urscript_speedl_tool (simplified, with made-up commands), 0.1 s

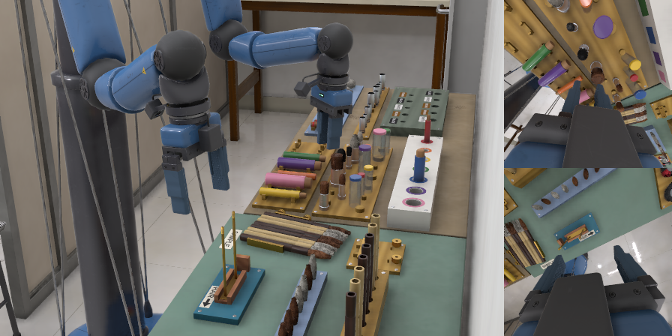R -92 504 1087, 10 99 -7, -56 0 -83, 94. L 155 601 1559, -5 100 -3, 46 0 -89, 29. Base. Camera 704, -1 39 92, 100 2 0

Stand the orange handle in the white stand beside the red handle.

right: speedl(in_tool([0.000, 0.000, 0.000, 0.00, 0.00, 0.00]), a=5)
right: rq_move(0)
left: speedl(in_tool([-0.058, -0.042, 0.018, -0.01, 0.43, 0.59]), a=5)
left: rq_move(175)
set_base([0.000, 0.000, 0.00])
